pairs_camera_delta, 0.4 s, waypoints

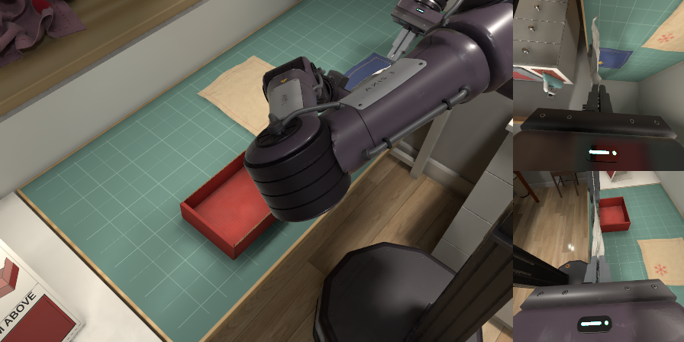R 311 -259 1111, -53 83 15, -74 -54 39, 3. L 186 -154 1022, 51 -9 86, -75 -54 39, 2. Base. Camera 979, 3 -61 -79

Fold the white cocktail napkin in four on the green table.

R: position x=+1 y=-1 z=+1 rotation rx=-0.1 ry=-0.3 rz=-0.1 grip=+3 | L: position x=+0 y=+0 z=+0 grip=-2 | base forward=+0 left=+0 turn_left=+0.0
